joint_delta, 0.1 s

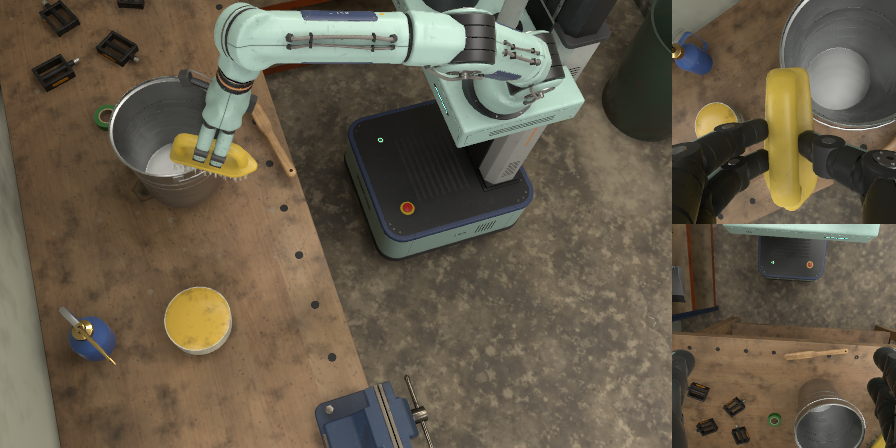R joints -47 26 -6 49 -88 164 -128, 448 -38 544, 0 0 -100, 0 100 0, 152, tips 0 -92 177, 15 90 178, -15 90 178. L joints 0 36 16 53 -62 94 46, 759 280 342, 31 2 -95, -42 -89 -16, 21, tips 0 22 176, 15 -22 178, -15 -22 178. Torso joints 519. Camera 796 923 1443, -17 -36 -92, -95 31 6

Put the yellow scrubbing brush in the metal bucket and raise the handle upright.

R500500500500500500501500 L465531509469500508443485t500490496i500508498m500508498
